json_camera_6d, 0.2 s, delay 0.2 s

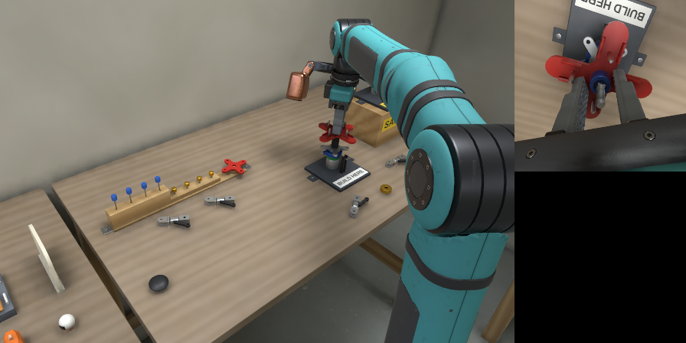R 207 -116 1043, -2 81 59, -35 55 -76, 29. Camera 1499, 2 -81 -59
{"arm": {"position": [0.207, -0.116, 1.043], "rotation": [0.935, 0.222, -0.277, -0.354, 0.547, -0.758], "gripper": 0.029}}

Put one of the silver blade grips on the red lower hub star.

{"arm": {"position": [0.208, -0.149, 1.010], "rotation": [0.941, 0.212, -0.264, -0.338, 0.549, -0.764], "gripper": 0.030}}
